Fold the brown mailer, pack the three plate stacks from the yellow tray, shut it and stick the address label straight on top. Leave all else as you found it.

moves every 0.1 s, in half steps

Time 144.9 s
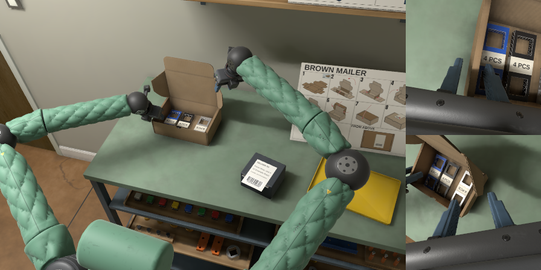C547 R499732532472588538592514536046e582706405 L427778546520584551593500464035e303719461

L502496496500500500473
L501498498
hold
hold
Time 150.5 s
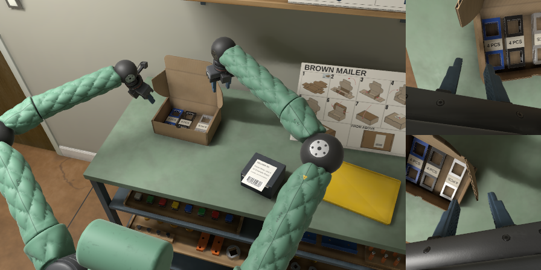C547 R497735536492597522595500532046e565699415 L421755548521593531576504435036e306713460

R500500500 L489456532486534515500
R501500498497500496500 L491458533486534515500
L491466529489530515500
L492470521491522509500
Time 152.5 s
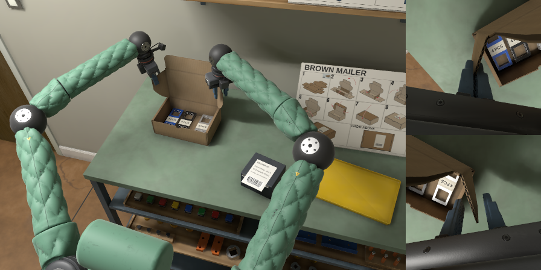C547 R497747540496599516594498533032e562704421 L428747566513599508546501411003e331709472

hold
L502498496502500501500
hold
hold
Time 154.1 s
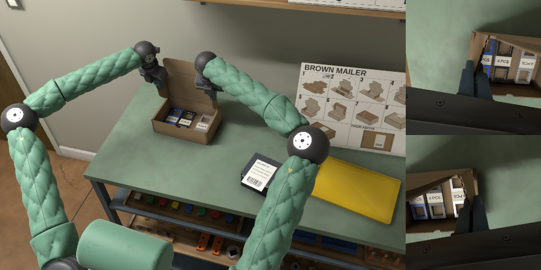C547 R490749538507597524597499477003e556695418 L433749559510597522588502452002e328703467

R483508485521528497500e486480493 L507508477516468490500e489494490
R485514480527522495500e493478488 L504512473521474488500e476500486
R487518476532514493500e499478484 L500516473528484489500e465508485
R491522473533508491500e500480482 L496520471530492488500e459514485
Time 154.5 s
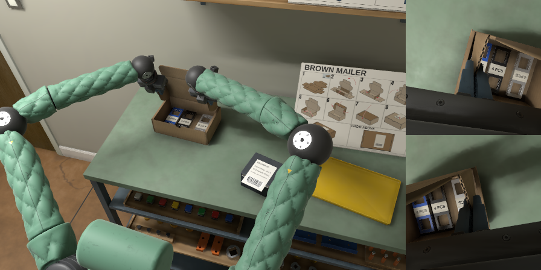C547 R486752535516591540592501461003e556687413 L433752554514591540595499469002e319702462

R492524474534504490500e499482484 L493522472532498489500e457518484
R494528475536500489500e495482487 L492526474534500490500
R495528478535500488500e488484492 L493526477534500490500
R496530480535500488500e483488499 L494528480534498490500
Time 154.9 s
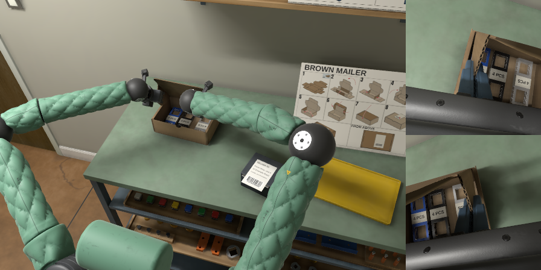C547 R484758530525574563592503461003e555681407 L431758549523574563595497469002e308706457

R496532480535500488500e480494506 L495532482534500490500
R497534483535500488500e480500515 L494532484534500490500
R496534485534500490500e478506523 L496532485534500490500
R497528488528500491500 L497526488527498491500
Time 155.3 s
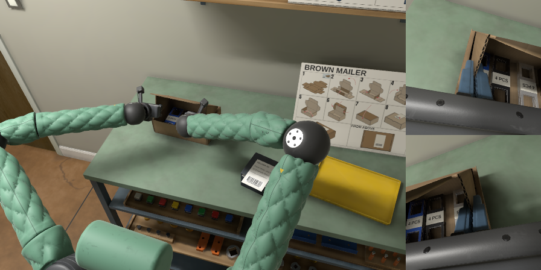C547 R483765527530553579592504462003e551678407 L430765546529554579595496468002e300714455

R500522491520500494500 L500518491520498494500
R502506496504500500500 L502502496504500500500
R504492500489500504500 L504490502491500505500e513502511
R505480503478500509500 L505474504478498509500e520494514
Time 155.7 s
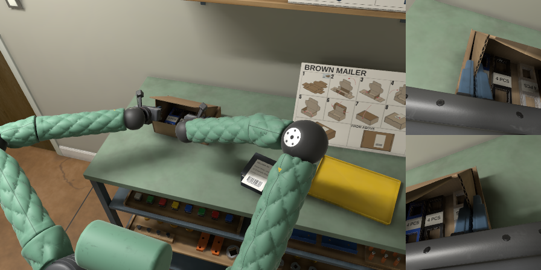C547 R483766527531550580592504462003e550679408 L430766546529551581595496468002e298718456

R506476505472500511500 L506470505475498510500
R505472507470500512500e505504503 L505468509472498511500
R505472509472500511500e504510506 L506468512473498509500
R505476507476500508500e504514511 L505472509480498508500
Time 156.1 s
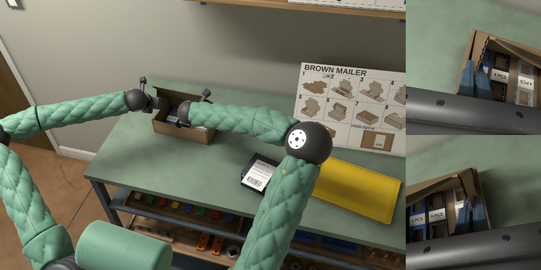C547 R484760529526569567592503461003e552678406 L431760548524571566595497469002e303712457

R504482506483500507500e502516514 L504478506486498507500
R502488501488500506500
R501494498496500503500 L501490498
hold
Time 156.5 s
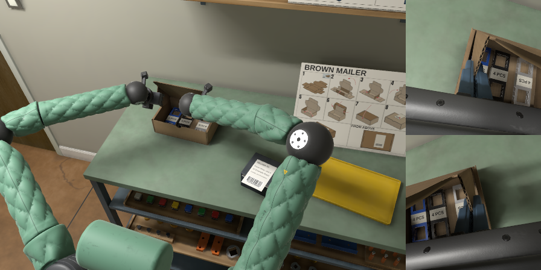C547 R484758530525574563592503461003e553678406 L431759549522575562595497469002e306710458

hold
hold
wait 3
R502496496500500500515 L501494498500500500515
hold
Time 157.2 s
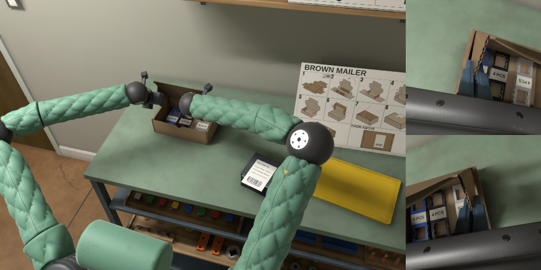C547 R484758530524574563592503461002e553678406 L431758549523575563595497469002e306710458

hold
hold
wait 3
L502498496
L502500496
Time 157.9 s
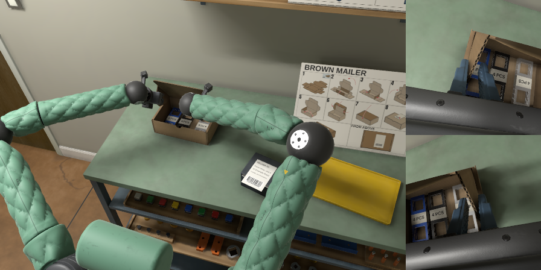C547 R484758529524574563592503461018e553678406 L431758549522575563595497469017e306709458

hold
hold
hold
R495480482 L496478480
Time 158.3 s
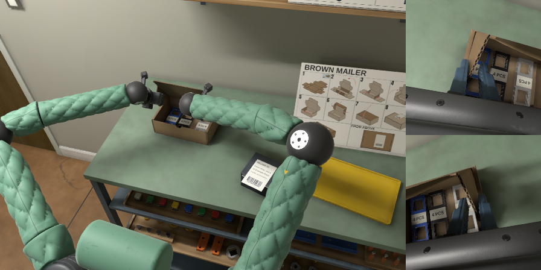C547 R484758529524574563592503461018e553678406 L431758549522575563595497469017e306710458

R490460464499498502500 L489458464
R494438448496496505500e520488472 L479444457496508503500e479494479
R507432444491492509500e539496465 L473448463493518505504e476500480
R530442455486486515500e567520467 L474468485489526508500e481512493
